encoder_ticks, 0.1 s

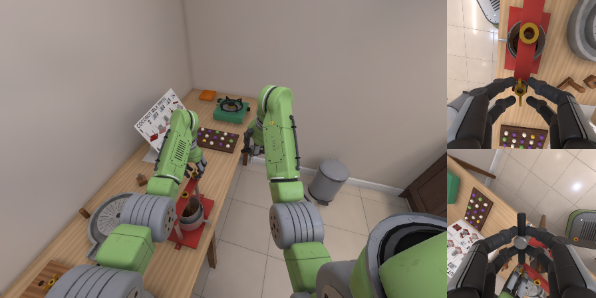R joints 12 2 79 47 129 143 -69, 592 -287 342, 31 2 -95, -95 -5 -31, 7, tips 19 -11 146, 18 12 146, -18 11 146, -18 -12 146. L joints -24 55 7 42 132 132 39, 636 -55 227, -1 -1 -100, 46 89 -1, 17, tips 19 16 146, 18 -17 147, -18 -17 146, -18 17 146. Torso joints 818. Base. Camera 114 -26 849, 69 -21 -69, -29 -96 0
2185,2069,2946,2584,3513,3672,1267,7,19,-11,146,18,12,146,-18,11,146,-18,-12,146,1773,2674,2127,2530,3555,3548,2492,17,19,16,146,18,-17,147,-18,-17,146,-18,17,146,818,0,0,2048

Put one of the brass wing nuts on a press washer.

2185,2068,2948,2584,3512,3673,1267,0,19,14,132,17,-26,120,-19,-26,120,-19,23,124,1774,2671,2152,2531,3528,3588,2464,17,19,16,146,18,-17,147,-18,-17,146,-18,17,146,818,0,0,2048
